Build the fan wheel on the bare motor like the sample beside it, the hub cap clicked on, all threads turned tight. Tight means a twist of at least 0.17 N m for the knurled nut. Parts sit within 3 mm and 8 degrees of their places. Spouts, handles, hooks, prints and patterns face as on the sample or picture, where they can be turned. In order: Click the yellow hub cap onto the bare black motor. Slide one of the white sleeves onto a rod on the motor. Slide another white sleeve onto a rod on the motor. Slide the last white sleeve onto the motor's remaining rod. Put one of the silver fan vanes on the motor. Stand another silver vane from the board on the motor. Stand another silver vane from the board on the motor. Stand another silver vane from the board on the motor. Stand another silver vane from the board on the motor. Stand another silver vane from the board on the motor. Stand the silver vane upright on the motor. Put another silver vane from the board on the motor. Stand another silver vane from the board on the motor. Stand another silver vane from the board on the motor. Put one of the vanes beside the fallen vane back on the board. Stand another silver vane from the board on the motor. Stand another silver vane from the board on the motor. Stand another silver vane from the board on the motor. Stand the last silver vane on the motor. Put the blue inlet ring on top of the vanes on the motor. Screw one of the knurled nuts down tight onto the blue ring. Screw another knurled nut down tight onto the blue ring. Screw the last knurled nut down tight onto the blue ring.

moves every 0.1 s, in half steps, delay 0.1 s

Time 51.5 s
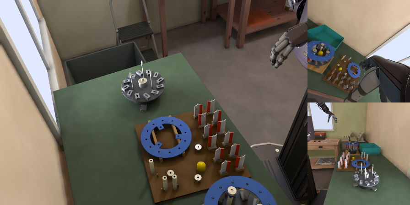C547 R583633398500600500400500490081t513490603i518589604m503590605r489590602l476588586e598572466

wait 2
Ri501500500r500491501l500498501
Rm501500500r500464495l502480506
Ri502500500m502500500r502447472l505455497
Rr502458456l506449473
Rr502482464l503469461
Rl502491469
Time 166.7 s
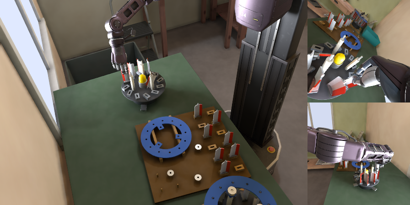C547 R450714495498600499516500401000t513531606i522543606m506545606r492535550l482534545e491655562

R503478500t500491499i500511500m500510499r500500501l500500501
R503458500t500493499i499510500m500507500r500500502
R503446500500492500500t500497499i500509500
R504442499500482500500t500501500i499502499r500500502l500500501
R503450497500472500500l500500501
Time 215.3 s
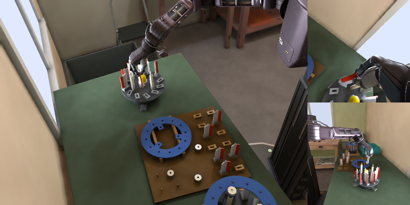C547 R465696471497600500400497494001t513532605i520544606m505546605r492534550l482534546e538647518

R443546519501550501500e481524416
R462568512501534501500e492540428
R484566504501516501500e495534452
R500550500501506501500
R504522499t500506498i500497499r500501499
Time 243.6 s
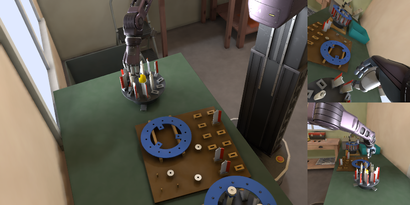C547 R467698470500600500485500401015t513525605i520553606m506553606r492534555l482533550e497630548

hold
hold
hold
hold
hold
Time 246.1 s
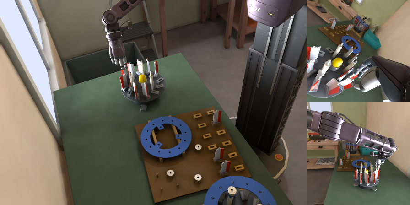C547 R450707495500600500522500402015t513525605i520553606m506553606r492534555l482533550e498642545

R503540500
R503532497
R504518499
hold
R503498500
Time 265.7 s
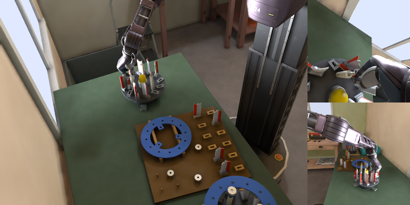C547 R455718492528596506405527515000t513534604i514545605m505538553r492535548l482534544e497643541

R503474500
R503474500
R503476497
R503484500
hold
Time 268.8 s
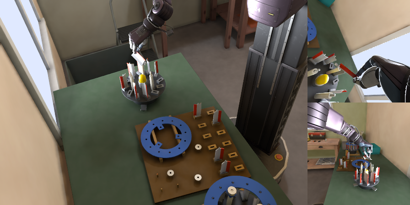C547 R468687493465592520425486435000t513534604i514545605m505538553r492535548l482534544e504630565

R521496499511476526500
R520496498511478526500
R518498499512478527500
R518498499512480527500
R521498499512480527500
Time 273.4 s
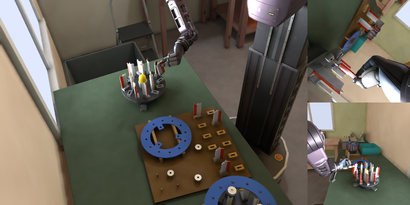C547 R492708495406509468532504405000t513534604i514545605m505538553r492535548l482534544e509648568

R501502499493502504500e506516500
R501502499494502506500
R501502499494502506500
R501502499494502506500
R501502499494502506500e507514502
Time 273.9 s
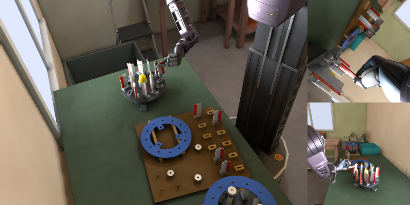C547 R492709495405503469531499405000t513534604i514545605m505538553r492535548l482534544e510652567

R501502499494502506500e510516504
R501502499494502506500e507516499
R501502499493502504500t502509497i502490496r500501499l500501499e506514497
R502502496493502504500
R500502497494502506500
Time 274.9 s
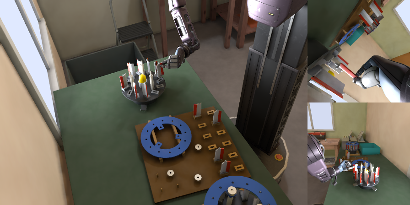C547 R492710495404491473528491404000t513534604i514545605m505538553r492536547l482535543e513660566

R501510499497502503500e510516499
R501508499497500503500e506510497
hold
hold
hold
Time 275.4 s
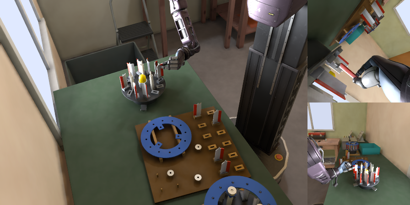C547 R492711495404488474527490404000t513534604i514545605m505538553r492536547l482535543e515662566

hold
R500502497
R500504497501498501500
R500506497501496501500e506504506
R503506497e508506509
R501506499500498500500e508508506
R501506499e508508503
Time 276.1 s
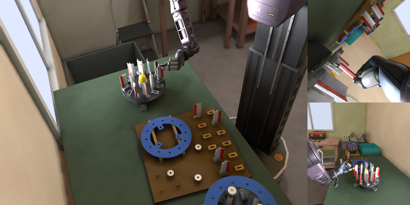C547 R492713495405488472529491405000t513534604i514545605m505538553r492536547l482535543e516664567

R501508499e508508503
R503508497e507508502
R501506499
hold
R501500499
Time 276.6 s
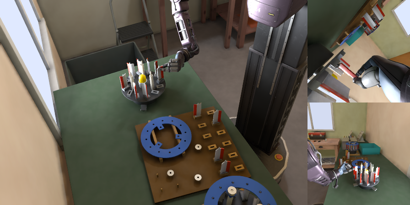C547 R492714495405488472530490405000t513534604i514545605m505538553r492536547l482535543e517665567

hold
hold
R501504499
R501508499
hold
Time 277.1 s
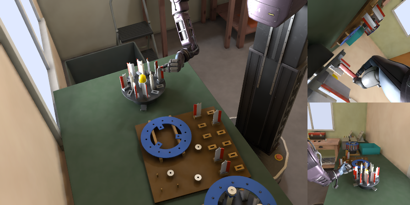C547 R492715495405488472530490405000t513534604i514545605m505538553r492536547l482535543e517666567

R501502499
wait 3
Rt501505499i500495498
Rt501500500i500499500
Rt500498500i500502500
Rt500496500i500504500
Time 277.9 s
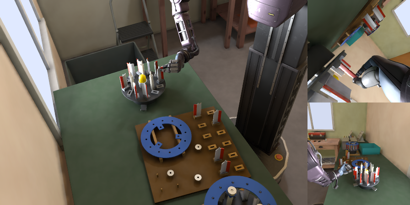C547 R492716495405488472530490405000t513533604i514546606m505538553r492536547l482535543e517666567

Rt500494500i500507500m500500502r500500501l500500501
Rt500494500i499506500m500500503r500497503l500499504
Rm500500504r500498505
Rm500497505r500499503
Rm500499505r500500502l501499503
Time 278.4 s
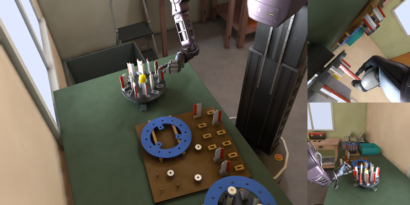C547 R492715495405488472530490405007t513526604i513553605m505537556r492533551l482534546e517666567

Rm500500504r500500502
Rm500501503l501499502
Rr500500502
R507500499r500500502l500500501e510504507
R520502503e518510513
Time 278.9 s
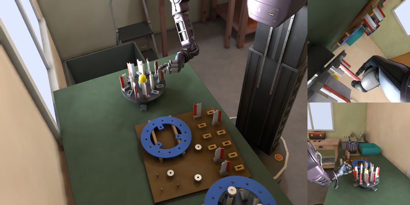C547 R492715495405488472530490405007t513526604i513553605m506537562r492533554l482532549e518666567

R528504503501500499500e521510516
R533502499503500494500r500500501l500500501e518506516
R530502488505502485500e514502514
R526502478509504475500
R523500469511504468500
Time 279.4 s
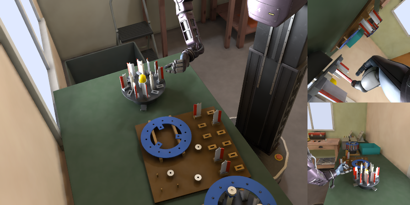C547 R499717494404496472528491404007t513526604i513553605m506537562r492533555l482532550e522668571

R522498468511502465500
R519498468511502465500
R519496468512502466500
R518496469512502466500
R516494468511502465500
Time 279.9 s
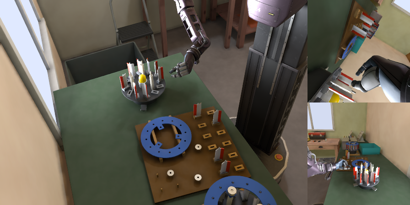C547 R504717487407528476523494403007t513526604i513553605m506537562r492533555l482532550e520666571

R513492468511504465500
R511490468511504465500
R512490469511502465500
R511490471509502463500
R509488472509502463500
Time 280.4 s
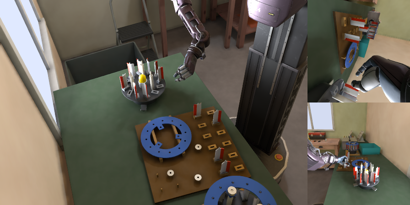C547 R508716479420558483519497402007t513526604i513553605m506537562r492533555l482532550e515664566

R509484472509500466500
R509482472509500466500
R509482475509502463500
R510480476509502463500
R512480478509500463500e472470480
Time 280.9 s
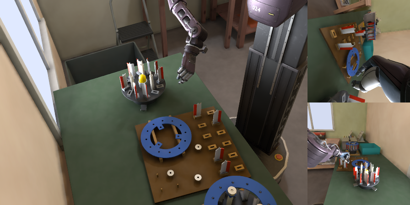C547 R510713473442581490517500401007t513526604i513553605m506537562r492533555l482532550e509659560

R512478478506500463500
R512476480506500463500
R515474481506500463500
R517472483506498463500
R519472485506498463500
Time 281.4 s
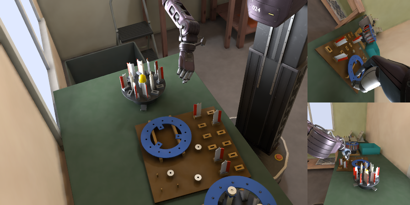C547 R515707468471596495517501402007t513526604i513553605m506537562r492533555l482532550e504653555

R523472486506500463500
R521474488505500468500
R519480490503500475500
R513488493500500483500
R509494497500500492500
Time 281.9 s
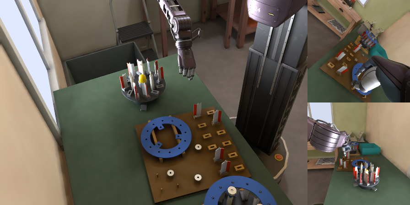C547 R520701465498600500518500402007t513526604i513553605m506537562r492533555l482532550e502649552

hold
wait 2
Rt499499500i500502500m500500501
Rt499491502i500511502m499501510
Rt499479502i500523502m498511529
Rt500470500i503529500m498534539
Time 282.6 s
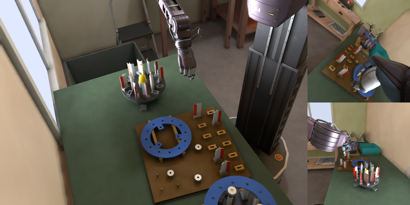C547 R520700465500600500518500402016t512520606i513560607m505537569r492533555l482532550e502649552

Rt501473497i506524497m500550530
Rm502537513
Ri504506498m502522501
hold
hold
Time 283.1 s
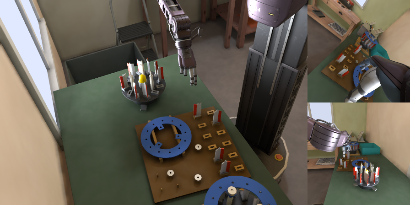C547 R520700465500600500518500402081t513490603i519589604m505587605r492533555l482532550e502649552

R509504475t500511501i500486501m500488500
R515508449500498500500i500484501
R521514421t500514500i500486500m500488500
R526518406500498500500t500512500i500488500m500488500
R529520397t500513500i500487500m500488500
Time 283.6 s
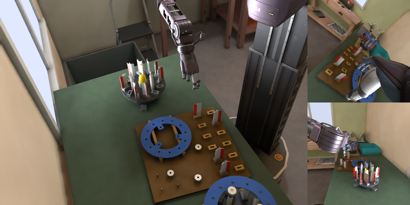C547 R524703454500600500519500402058t513503604i520572605m505575605r492533555l482532550e501656537

R528520399499498501500t500514500i500487500m500488500e508526395
R529520400t500512500i500488500m500488500
R529518400499498501500t500510500i500495500m500488500
R529518400500498500500t500509500i500495500m500495500
R529520400500498500500t500503500m500496500
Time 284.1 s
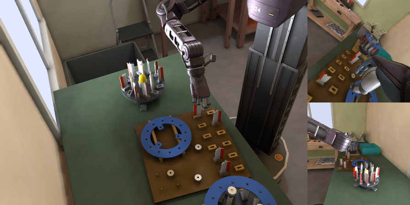C547 R531708427500600500521500402022t513521605i520556605m505556605r492533555l482532550e506662511

R529520400499498501500t500501500i500499500m500499500
R529520400499498501500t500504499i500498500m500496499r500500499l500500499
R528524402499498501500t500501500i500499500m500499500r500501500
R526530409499498501500t500507498i500496499m500497499r500500499
R520536434t500499500i500499500m500501500r500500501
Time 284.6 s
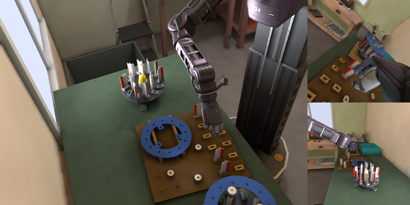C547 R538714402500600501523501403014t513526604i520552605m505552605r492534555l482532550e520664486

R511536465t500499500i500501500l500500501
R505524487m500501501
R501508499
hold
hold
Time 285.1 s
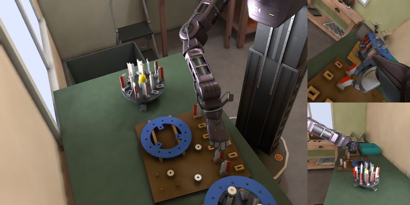C547 R540720395500600500524500403014t513526604i520553605m505553606r492534556l482532550e525665482

hold
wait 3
R503500503
hold
hold
hold
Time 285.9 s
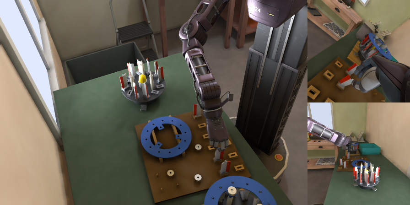C547 R540720395500600500524500403014t513526604i520553605m505553606r492534556l482532550e525665482

R503518500
R503536500500502500500
R504542502
R503536500
R503520500
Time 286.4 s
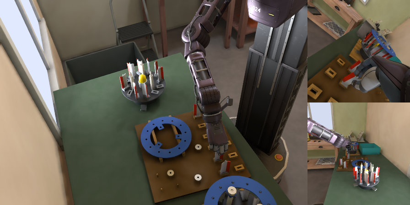C547 R540728395500600500523500403014t513526604i520553605m505553606r492534556l482532550e528668481

hold
hold
hold
Rt500503500i500496500m500494499
hold
Rt500503500i500496500m500495499
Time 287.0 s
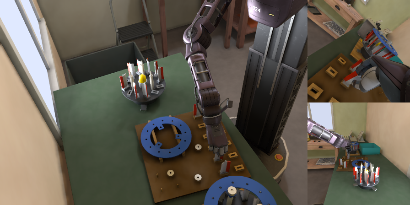C547 R540729395500600500523500403009t513528604i520550605m505548605r492534556l482532550e528668481

Rt500503500i500496500m500495500
Rt500503500i500496500
Rt500503500i500495500m500496500
Rt500499500i500495500m500501500
Rt500503499i499499499m500498499r500500499l500500499
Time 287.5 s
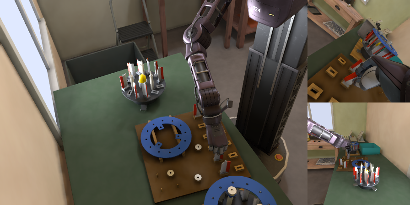C547 R540729395500600500523500403003t513529605i520545606m505544605r492534556l482532550e528668481

Rt500507498i499499499r500500497l501500498
Rt500505498i500501499
R503494500t500505499i500499499r500500497l501500498
R503482500m500497499
R498470504500502500500l500501499e480486508
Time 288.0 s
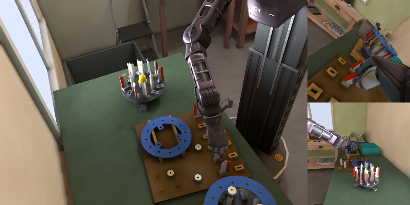C547 R540727395500600500523500403002t513531604i520546605m506544605r492534552l483532548e528668482

R494464514r499501499l500501499e470484515
R481462532500506500500
R461460557500510500500
R449460577499514499500i499498500r500501499l500500499
R442462586499514499500t501505498m499497498
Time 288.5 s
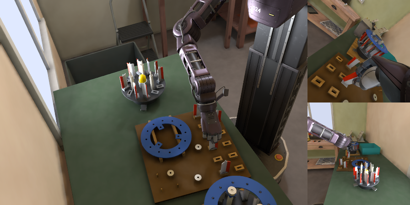C547 R532718405500600499516499401002t513531604i520546605m506544605r491535551l482534547e515665494

R443466588500514500500t501506498i499497499m499496498
R442466586500516500500r500500499l500501499
R442468586500516500500
R442468586500516500500e466472591
R442466586500516500500
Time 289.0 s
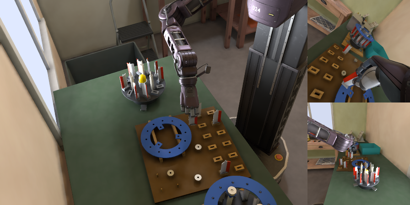C547 R516709428500600498501498400001t513531604i519545605m505544605r492535550l482534545e504661518

R442466586500514500500
R442466586500514500500
R442466586500516500500
R439466586499516501500
R442468586500516500500
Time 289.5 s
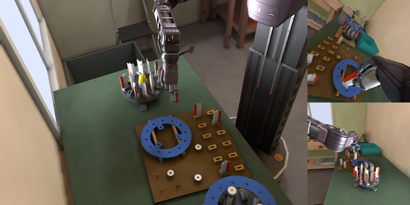C547 R500700451499600497488497401001t513531604i519545605m505544605r492535550l482534545e500653542

R442472586500516500500
R440478588500516500500
R445502581500514500500
R455540566500512500500
R469564543500508500500
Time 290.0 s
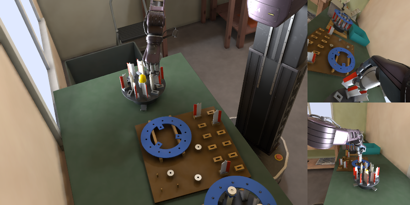C547 R485700472499600497475496403001t513531604i519545605m505544605r492535550l482534545e503645560

R487566521
R498548504
hold
R501504499t499506499
hold
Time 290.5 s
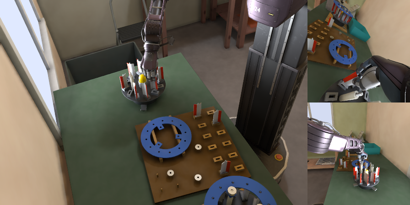C547 R482710474499600497473497404001t513531604i519545605m505544605r492535550l482534545e505648560

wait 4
R503498497
hold
R503498497
hold
hold
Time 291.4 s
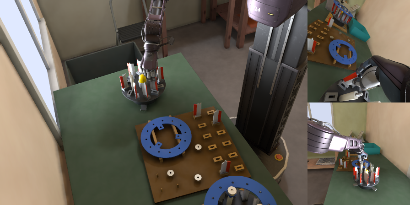C547 R482709474499600497473497404001t512531605i519545605m505544605r492535550l482534545e505648560

hold
R502504496506498500500e495496491
R502510493508498500500t500506498i500498500
R502514493508498500500
R502518496508498500500
R503518497
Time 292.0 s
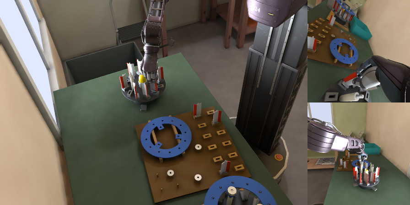C547 R482712473499600502475501403001t512531605i520546606m505544605r492535550l482534545e503649557

R503518500
hold
hold
hold
hold
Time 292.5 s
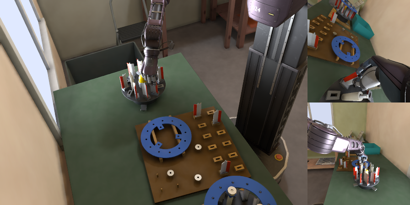C547 R482714473499600503475503403001t512531605i520545606m505544605r492535550l482534545e503650556

hold
Rt500503499i500499499m500498499
Rt500499500i500499500m500499500
Rt500498500i500502500m500502500
Rt500496500i500505500m500505500
Rt500495500i500509500m500509500r500500501l500500501
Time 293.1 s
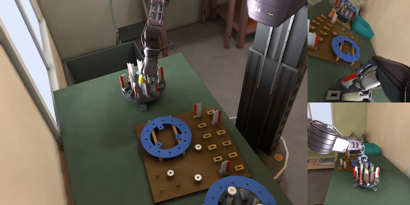C547 R482715473499600503475503403006t512528605i520547605m505546605r492535550l482534545e503650556

R503498497t500497500i500506500r500499502l501499502
Rt500499500m500504500r500499504l500499503
Rr500499504l501499502
R501498499l500499502
Rl500500501
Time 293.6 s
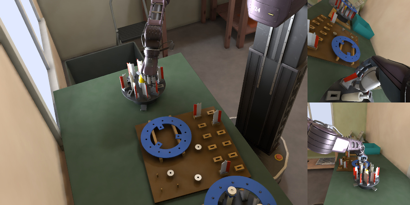C547 R482715473499600503475503403015t512525605i520553606m505553605r492534554l482533548e503650556

R501486499r500500501l500500502
R503468500
R510456496500498500500
R524454488500496500500
R547464474500490500500
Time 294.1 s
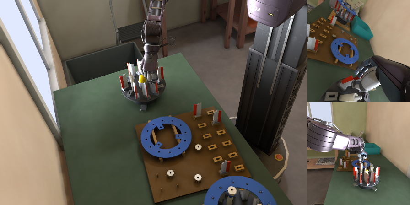C547 R484707472499600503476503403015t512525605i520553606m505553605r492534555l482533550e503648557

R572486459500484500500
R589502448499480499500
R593512447499480499500
R594516448499480499500
R594518448499478499500e498530452
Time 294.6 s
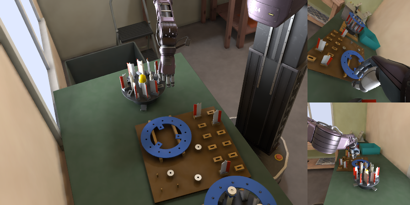C547 R506707460499600502493502400015t512525605i520553606m505553605r492534555l482533550e502654549

R592518448499478499500
R590516447497480500500
R592518448499480501500
R593518450499478499500
R592520451499478499500
